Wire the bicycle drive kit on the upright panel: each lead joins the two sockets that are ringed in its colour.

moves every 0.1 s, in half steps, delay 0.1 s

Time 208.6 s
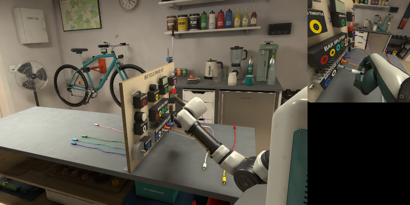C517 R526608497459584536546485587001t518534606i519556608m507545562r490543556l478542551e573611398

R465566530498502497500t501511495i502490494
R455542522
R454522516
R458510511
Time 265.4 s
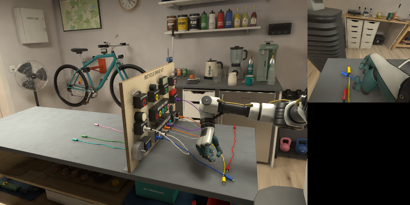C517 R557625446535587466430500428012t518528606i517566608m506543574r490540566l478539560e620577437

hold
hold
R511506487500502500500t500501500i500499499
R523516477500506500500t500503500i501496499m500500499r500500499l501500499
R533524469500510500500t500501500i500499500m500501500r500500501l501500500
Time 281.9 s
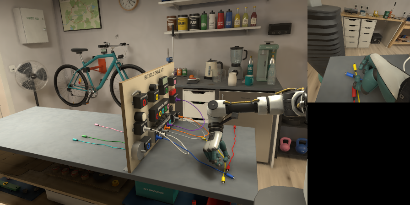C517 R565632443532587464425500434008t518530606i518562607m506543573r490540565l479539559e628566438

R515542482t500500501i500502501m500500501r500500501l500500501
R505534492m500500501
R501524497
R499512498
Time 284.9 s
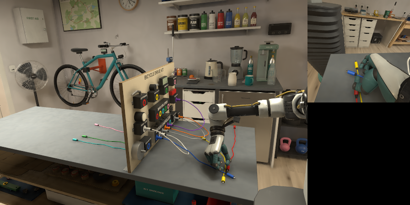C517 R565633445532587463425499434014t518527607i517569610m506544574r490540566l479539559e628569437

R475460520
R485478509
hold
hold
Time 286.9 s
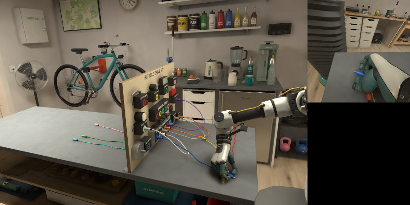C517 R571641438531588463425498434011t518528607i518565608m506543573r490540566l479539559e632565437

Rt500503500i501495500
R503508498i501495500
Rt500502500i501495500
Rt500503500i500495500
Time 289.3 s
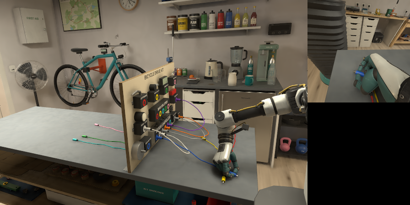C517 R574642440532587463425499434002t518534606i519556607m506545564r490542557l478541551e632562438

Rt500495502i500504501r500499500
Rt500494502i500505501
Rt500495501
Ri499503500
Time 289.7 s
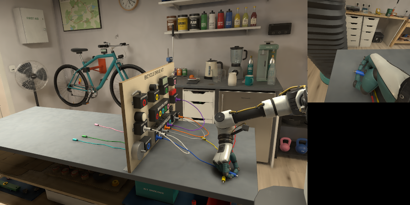C517 R574643440532587463425500434006t519532606i519560607m506546565r490541557l478541551e632563437

Rt499496500
hold
hold
Rt499503501i500496501m500498510r500499509l501498508
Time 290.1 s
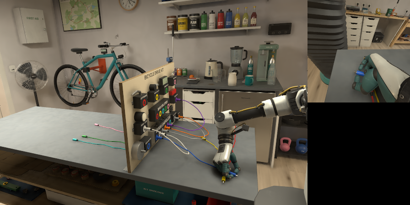C517 R574643440532587464425500434011t519528606i518562607m506546565r490541557l478541551e632563437

hold
Rt499504501
Rt499504500i500495500
R501502497t500504500i501495500l500500501
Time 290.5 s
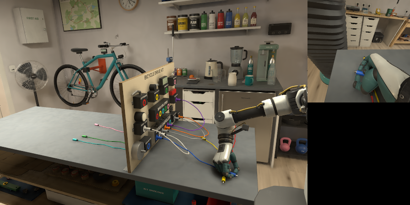C517 R574642441532588464425500434005t518531607i518559608m506543571r490540565l479539559e632563438

Rt500504500i500500499
Rt500500499i501498499m500501503
Rt500502498i501496498m500501502r500500499l500500499
Rt500504497i501493497m500501499r500500497l500500497
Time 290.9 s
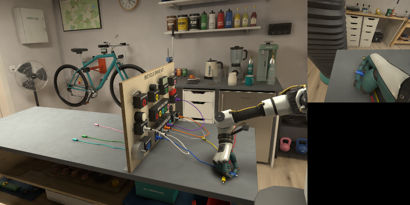C517 R574642441532588464425500434002t518533607i519558608m506543571r490540566l479539560e632563438

Rt500506497i501492496m500500497l501500497
Rm500500497r500500497
Rm500500497r500500497l501501497
Rm500500497
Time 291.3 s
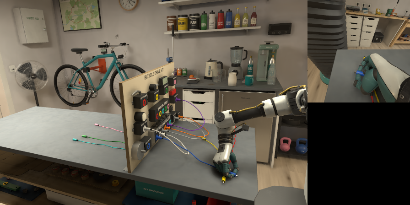C517 R574643441532588464425500434001t518534606i519556608m506544568r490540562l479539557e632563437

Rt500506498m500500497r500500497l500500498
Rm500500497r500501497l500500498
hold
R501498497t501508496i502491496m500501499r500501498l500501498
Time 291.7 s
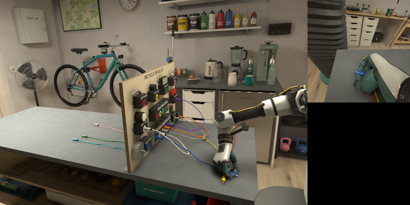C517 R574642441532587464425500434001t518534606i519556608m506544564r490540559l479540554e632563437

R501490497t501510495i502489494m500501499
R498482497t501511495r500501498
R491474496500504500500t501508496i501491495l500501499
R477470493500512500500t500505498i501494498
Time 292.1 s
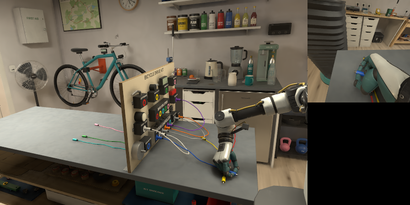C517 R574641441532587463425500434001t518534606i519556608m506545563r490541557l479541552e631561438

R458466492500522500500r499501499l500501499
R445470491500528500500i501494497
R441488487500534500500r499502499
R440502485500538500500
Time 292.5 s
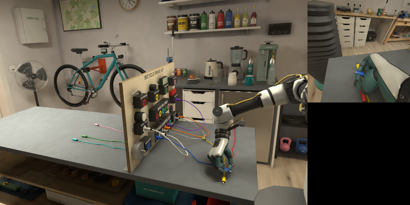C517 R565636439526587459416500446001t518534607i518556608m506545563r490542556l478542551e630553441

R434498483500542500500r500501500
R435494485501540502500t501507496i502492496
R444506485501536502500t501508496i502491495
R460522487500528500500t501509495i502490494
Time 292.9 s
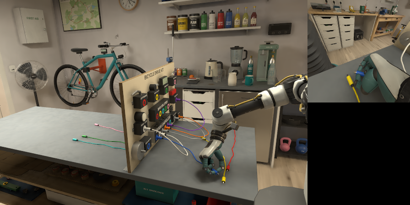C517 R552636436515587454405500470001t518534607i519556608m506545563r490543556l478542551e630553441

R473526490500518500500t501510495i501490494
R484522496501510502500t501508496i501492496
R492518498t501505497i501494497
R496514498t500503498i500496498
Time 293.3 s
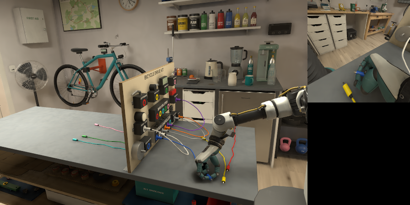C517 R547641435509587452402499481001t518534607i519555608m506545563r490543556l478542551e632564437

R498508497t500501500i500499500
Rt500498500i500501500
Rt500496500i500504500
Rt499492500i498510500m500500502r500499501l500499501
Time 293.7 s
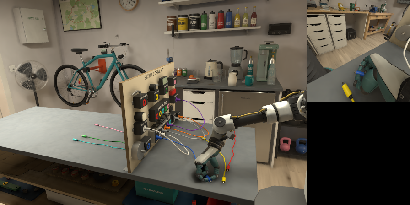C517 R547642435508587452402499481003t518533607i519557608m506545563r490543556l478542551e633568435

Rt499491500i498511499m500499506r500499502l500500503
Rt498492501i498511500r500498506l500499504
Rt498494501i499507500m500500506r500499504l501497504
Rt499498501i500501500m500500506r500498508l501498506
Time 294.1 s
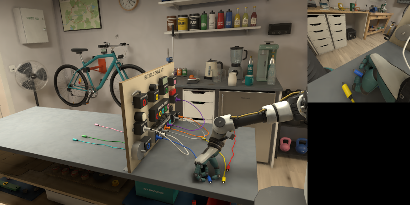C517 R547642435508587452402499481016t518525606i517568607m506544568r490541560l478541554e633568435

R502498499t500504499i501494498m500500504r500499504l501499503
R502492499t500509498i502489497m500500499r500501500l501501500
R502480499t500511497i502489496m500500497r500500497l501501497
R497466507t500509498i501492498m500500497r500500497
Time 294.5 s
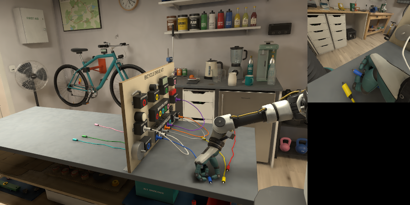C517 R547642435508587452402499481008t518530605i518562605m507544571r490541563l479540557e633567436

R494454529t500496502i499506503m500499503r500499503l500499503
R489444551r500500504
R488440561
R488444558m500501502
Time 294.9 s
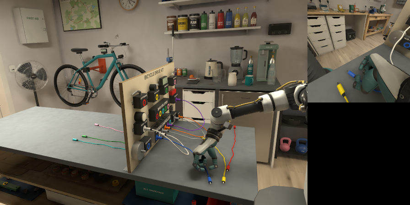C517 R546633442508588452402499481009t518529606i518564607m507543573r490540565l479539559e630559439

R492456545
R494468529
R497482514
hold
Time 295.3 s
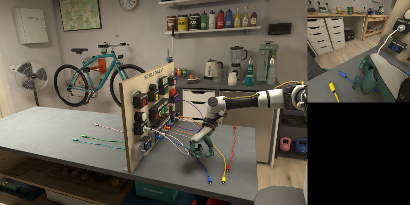C517 R544625450508587452402499481012t518528606i518566607m507544575r490540566l479539560e628560440

hold
hold
R498498497
R492498495500498500500 B500500497
R484498493500496500500 B500500492
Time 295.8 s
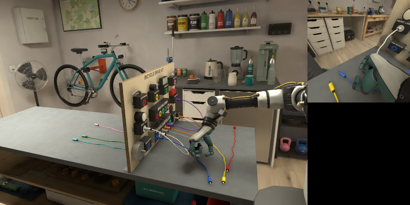C517 R544625451509587452402499481012t518528606i518566607m507544575r490540566l479539560e628561440

R478498490502496499500 B500500487
R472496489502494499500 B500500484
R466496486500492500500 B500500482
R461496486500492500500 B500500480
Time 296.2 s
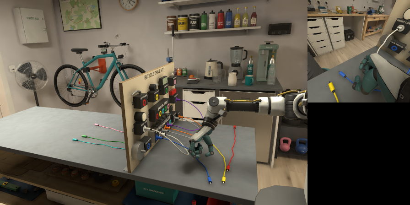C517 R544625450509588453402500481012t518528606i518566607m507544575r490540566l479539560e629570436

R459498485500492500500 B500500478
R459498485500490500500 B500500478
R461498486500490500500 B500500479
R467496487500492500500 B500500482
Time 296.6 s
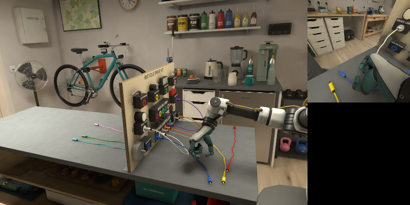C517 R544625451509587452402500481012t518528606i518566607m507544575r490540566l479539560e626583431

R473496490502494499500 B500500485
R479496492 B500500489
R487496494500498500500 B500500493
hold
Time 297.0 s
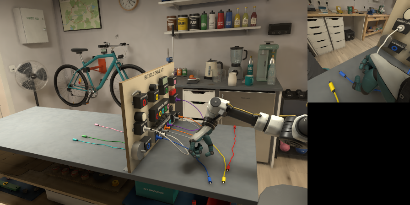C517 R544625451509588453402500481012t518528606i518566607m507544575r490540566l479539560e622590427

hold
hold
R507500484502508499500
R513506471502516499500
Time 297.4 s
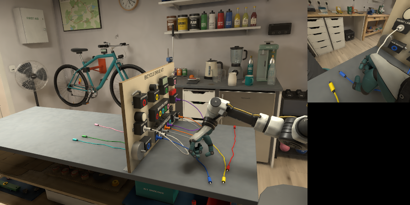C517 R544625451509587452402500481012t518528606i518566607m507544575r490540566l479539560e622590427

R517514457502522499500
R515522451500524500500
R512536446500528500500
R509546448500528500500
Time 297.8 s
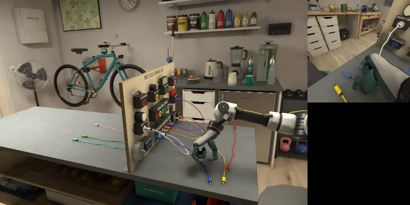C517 R547628444503588452400501494012t518528606i518566607m507544575r490540566l479539560e635584426

R504548460498520501500
R501544478499510503500
R499536491
R499528498
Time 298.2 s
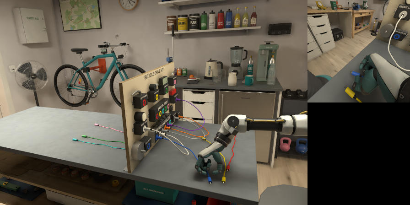C517 R548638436496587451400500508012t518528606i518566607m507544575r490540566l479539560e644582422

R499518498
R499510498
R499504498
hold
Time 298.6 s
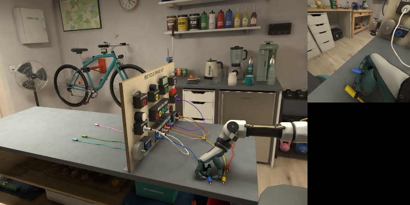C517 R548642436496587452400500508012t518528606i518566607m507544575r490540566l479539560e642587419

hold
Rt499505501i500496501
hold
Ri500495500
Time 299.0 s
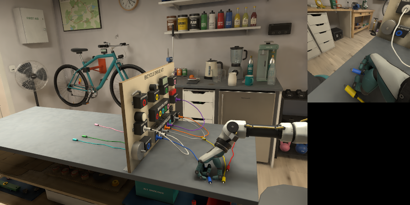C517 R548642436496588452400499508009t518529606i518564608m507544575r490540566l479539560e642587419

Ri500495500
Ri501495500
Rt500502500i501495500
Rt500503500i501495500
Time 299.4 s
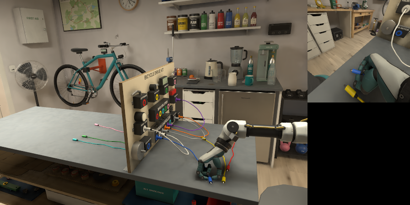C517 R548642436496588452400500508004t518532607i518558608m507544575r490540566l479539560e642587419

Rt499500500i500499500
Rt499501498i500498498m500500499l500500499
Rt499504497i500496497m500500497r500500497l500500498
Rt500506497i501495497l501500497
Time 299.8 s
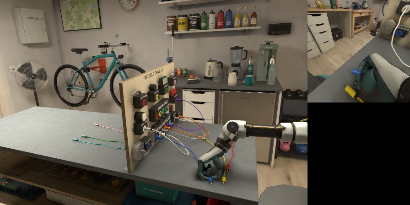C517 R548643436496588452400500508002t518533606i519557607m507544574r490540566l479539559e642587419

Rt500505498m500500497r500500497
Rt500505499i501494498m500500497r500500497l501501497
Rm500500497r500500497
Rm500500497r500500497l500500498
